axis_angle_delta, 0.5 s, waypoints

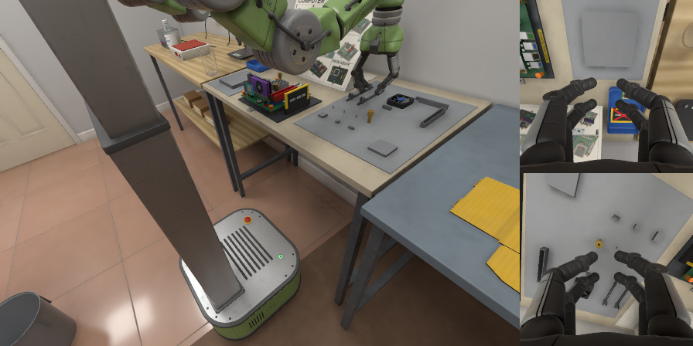R 466 -202 903, 0 1 -100, -39 92 1, 23, tips 18 -20 147, 18 20 147, -18 19 146, -18 -19 147. L 460 397 952, 0 0 -100, 4 100 0, 28, tips 18 22 146, 18 -22 147, -18 -23 147, -18 22 146. Base. Camera -132 -549 1193, 37 65 -66, 80 -59 -13

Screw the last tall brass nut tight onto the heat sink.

right position: 0.3 -1.4 -3.5; rotation: -0.94 -0.35 -0.03 0.5; gripper: 2.0; thumb: 0.0 0.2 0.0; index: 0.0 -0.1 0.0; middle: 0.0 -0.1 0.0; ring: 0.0 0.1 0.0
left position: 0.0 0.0 0.0; gripper: 2.8; index: 0.0 0.1 0.0; middle: 0.0 0.0 0.0; ring: 0.0 0.0 0.0
base: 0.0 0.0 0.0
